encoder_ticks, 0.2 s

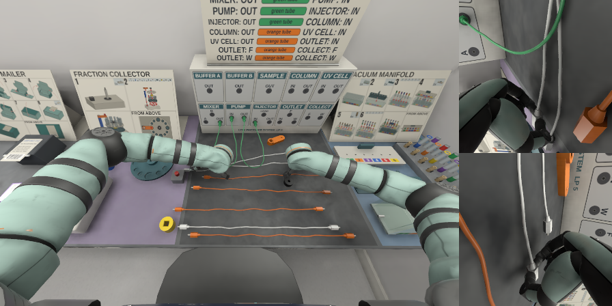R joints 47 55 -61 106 54 -117 81, 492 -336 861, -9 -70 -70, 99 0 -13, 4, tips 15 26 91, 16 49 92, 6 37 55. L joints 79 29 -94 93 88 -131 119, 481 150 859, -13 70 -70, -99 -5 13, 3, tips 15 -27 90, 15 -49 91, 5 -37 54. Torso joints 270. Base. Head 0 46. Camera 124 -1 1391, 62 0 -78, 0 -100 0
2585,2672,1359,3250,2662,714,2966,4,15,26,91,16,49,92,6,37,55,2944,2382,984,3109,3047,558,3396,3,15,-27,90,15,-49,91,5,-37,54,270,0,0,2048,2049,2571

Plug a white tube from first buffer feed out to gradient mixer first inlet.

2590,2679,1375,3268,2690,685,2970,0,15,30,89,16,45,90,6,37,54,2964,2389,988,3125,3079,539,3410,0,15,-30,89,15,-46,90,5,-38,53,270,0,0,2048,2049,2571
